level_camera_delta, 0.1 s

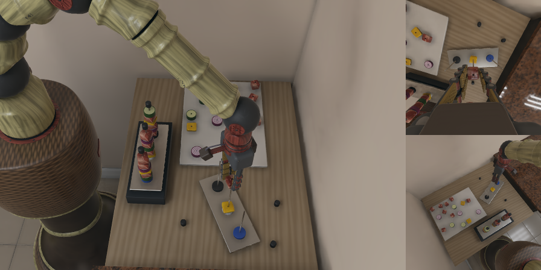R 93 932 524, 1 100 0, 36 0 -93, 29. Base. Camera 1138, 1 81 58, 100 -1 0

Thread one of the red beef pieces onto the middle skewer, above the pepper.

R500510500500500500498 B500500500
